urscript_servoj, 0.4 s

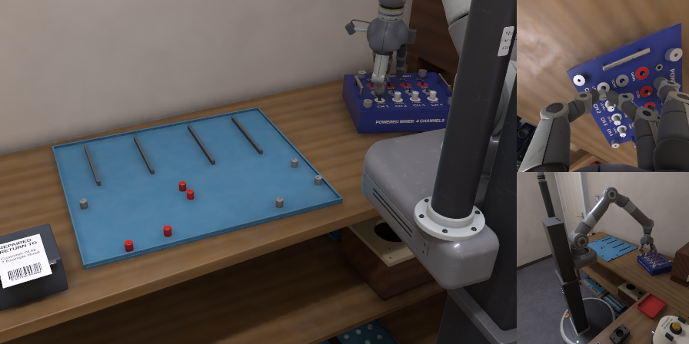R joints -1 42 -21 95 6 51 -1, 635 -148 913, 3 -2 -100, 76 -65 4, 10, tips 0 -18 175, 30 95 176, 0 15 178, -30 97 176. Torso joints 788. Base. Camera -567 600 1549, 79 -28 -55, -33 -94 0
servoj([-0.0174, 0.7348, -0.3601, 1.6643, 0.0985, 0.8926, -0.0222])
rq_move(238)
set_thumb([0.000, -0.018, 0.175])
set_index([0.030, 0.095, 0.176])
set_middle([0.000, 0.015, 0.178])
set_ring([-0.030, 0.097, 0.176])
set_torso([0.788])
set_base([0.000, 0.000, 0.0000])

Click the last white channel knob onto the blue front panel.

servoj([-0.0185, 0.7372, -0.3603, 1.6669, 0.1026, 0.8808, -0.0187])
rq_move(255)
set_thumb([0.000, -0.009, 0.172])
set_middle([0.000, -0.001, 0.171])
set_base([0.000, 0.000, 0.0001])
